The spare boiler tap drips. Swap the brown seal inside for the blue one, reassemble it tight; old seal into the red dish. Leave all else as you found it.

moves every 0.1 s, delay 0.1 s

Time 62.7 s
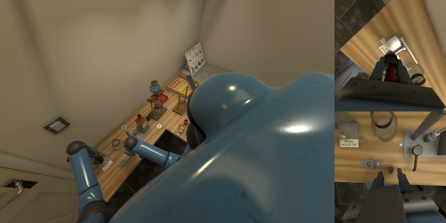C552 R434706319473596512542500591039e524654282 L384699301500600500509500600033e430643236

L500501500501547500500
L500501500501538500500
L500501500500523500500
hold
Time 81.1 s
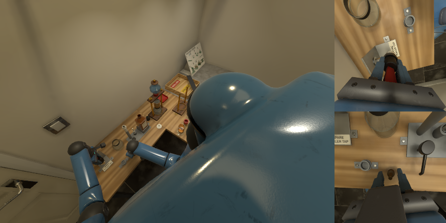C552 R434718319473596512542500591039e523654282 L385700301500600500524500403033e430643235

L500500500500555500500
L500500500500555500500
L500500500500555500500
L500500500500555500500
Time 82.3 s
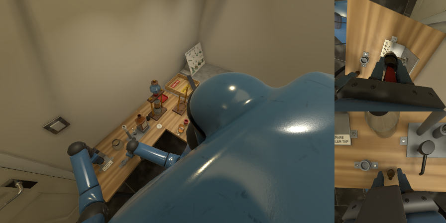C552 R434718318473596512542500591039e523654282 L385701301500600500417500555033e430643235

L501500500500555501500
L501500500500555501500
L501500500500555500500
L501500500500555500500
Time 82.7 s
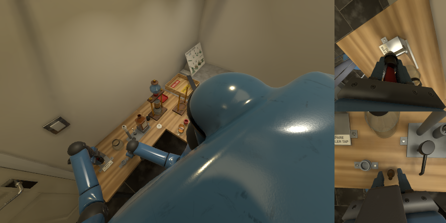C552 R434718318473596512542500591039e523654282 L385701301500600500495500600033e430643235

L501500500500555500500
L501500500500551500500
L501500500500532500500
L500500500
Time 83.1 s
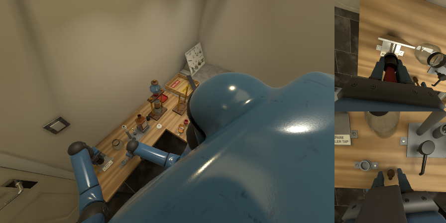C552 R434718319473596512542500591039e523654282 L385701301500600500564500577034e430643235

hold
hold
R500500500500500500460 L500500500500503500531
hold
hold
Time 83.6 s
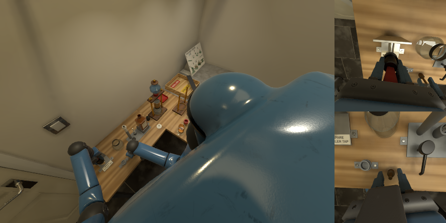C552 R434718319473596512542500591039e523654282 L385701301500600500567500574033e430643235

hold
hold
hold
hold
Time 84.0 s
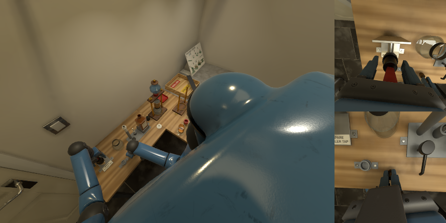C552 R434718318473596512542500591009e523654282 L385701301500600500569500573064e430643235

hold
R500493500 L500492500500498500500
R500481500 L500479500500496500500
R503471501 L500467500500495500500
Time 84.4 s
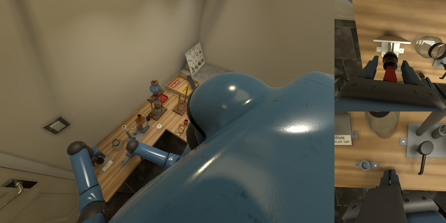C552 R434714318473596512542500591008e524654281 L385697301500600500567500574064e430643235

R507467503501500500500 L500460500500493500500
R516466508502499501500 L500461495500492500500
R528468513504498501500 L500467487500492500500
R536470517505497501500 L498479475501492501500
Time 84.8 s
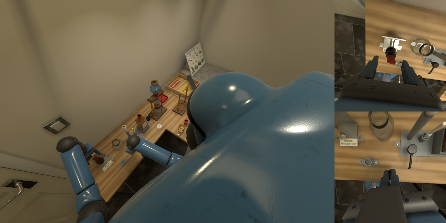C552 R441700322472595515540498591008e529654279 L385680299500600500558500581064e429643235

R539471519506497501500 L496491461503492502500
R539472520506498501500 L496498452504492503500
R538472520506498501500 L495500449504491504500
R537471522506497501500 L494500448503491503500
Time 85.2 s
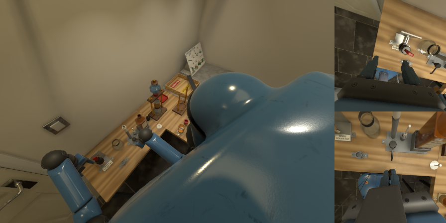C552 R458687330469593521537491593008e538652272 L382678280495600506547497588064e435649221

R536472526506497501500 L495501448502491503500
R535473529506497501500 L495501449501491502500
R533473531506497501500 L495501450500492502500
R531473533506497501500 L495500449500492502500
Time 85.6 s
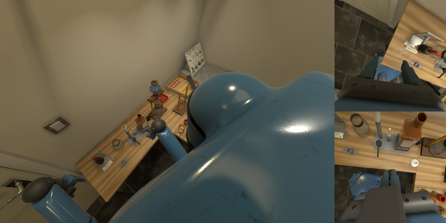C552 R473675342466590528532484593008e537652266 L380678257490599508535496594064e443653208

R530473535506497501500 L495500448499491501500
R530473535506497502500 L494500448499490501500
R529474535506497502500 L494501449499490501500
R529474536505497501500 L496501455498490500500
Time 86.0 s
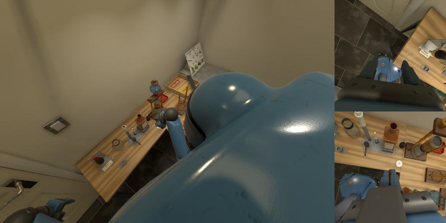C552 R486663357461586534528476593008e529653271 L377678234488599507521496598064e451654202

R529473536505497501500 L497500465498491500500
R529474536506497501500 L497500478499493500500
R529474536506497501500 L499500491
R529476537504497502500 L500500498
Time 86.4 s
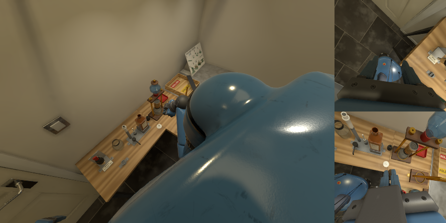C552 R499651372458582538524469592008e526653288 L376678224488599504511497599064e453654201

R528480538503497502500
R528484540503497501500
R527487542502497501500
R526491543501497501500
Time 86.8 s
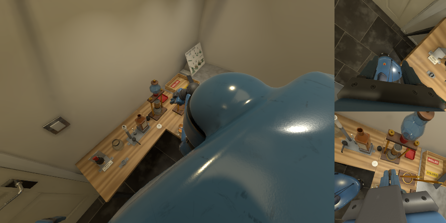C552 R512644390454580539520467592008e530649308 L376678224488599504511497599064e453654201

R525496543500497501500
R521498538499497501500
R516498530500498501500
R510499519500499501500
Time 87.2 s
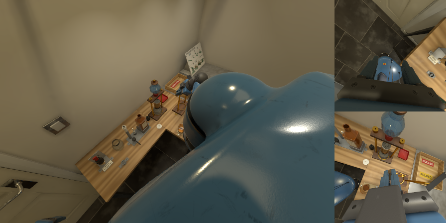C552 R521642406450579536516468593008e536643322 L376678224488599504511498599064e453654200

R504499507
hold
hold
hold
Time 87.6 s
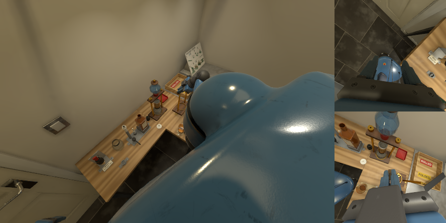C552 R523642408450579536516468593008e536642324 L376678224488599504511498599064e453654201

L500500500
hold
B504496500
R500500500 B510491501
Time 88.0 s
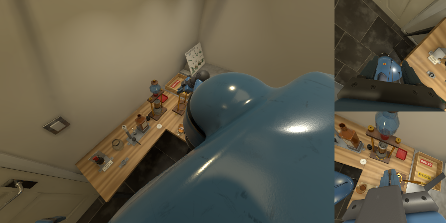C552 R523642408450579536516468593008e536642324 L376678224488599504511498599064e453654200

B517485503
B523480504
B528475504
B532472505
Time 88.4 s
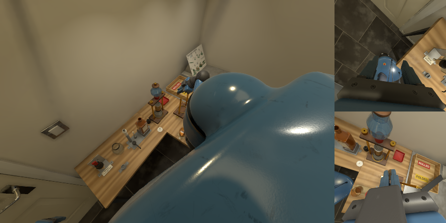C552 R523642409450579536516468593008e536642325 L376678224488599504511497599064e453654201

B535470505
B536469505
B536470505
B534471506
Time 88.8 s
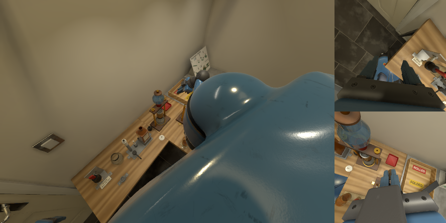C552 R522642408450579536516468593008e536642324 L376678224488599504511498599064e453654200

B531473505
B527476504
B522481503
B516486503
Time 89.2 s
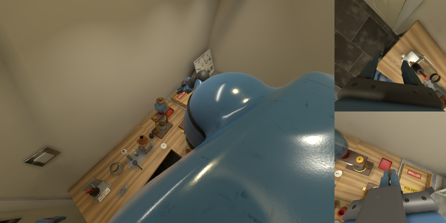C553 R523643408450579535516468593008e537642323 L376678223488599503511498599064e453654199

B509492502
hold
hold
hold
